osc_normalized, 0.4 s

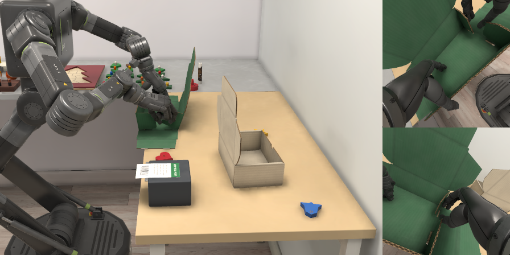R 418 -119 847, 23 28 -93, 97 -4 23, 20, tips 15 29 125, 23 63 125, 6 65 126, -9 40 66, -21 39 60. L 361 62 836, -30 8 -95, -92 23 31, 96, tips 16 9 123, 24 -106 124, 6 -106 125, -10 -40 67, -21 -39 60. Base. Camera 428 -1575 1455, 5 91 -40, 100 -5 1

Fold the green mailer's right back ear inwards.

[0.128, 0.204, -0.040, -0.012, -0.265, -0.002, 0.58, 0.000, 0.000, 0.000, 0.005, 0.005, 0.006, 0.000, 0.000, 0.000, 0.000, 0.000, 0.000, 0.000, 0.000, 0.000, 0.000, 0.000, 0.000, 0.000, 0.000, 0.000, -1.00, 0.000, 0.000, 0.000, 0.000, 0.000, 0.000, 0.000, 0.000, 0.000, 0.000, 0.000, 0.000, 0.000, 0.000, 0.000, 0.000, 0.000, 0.000]
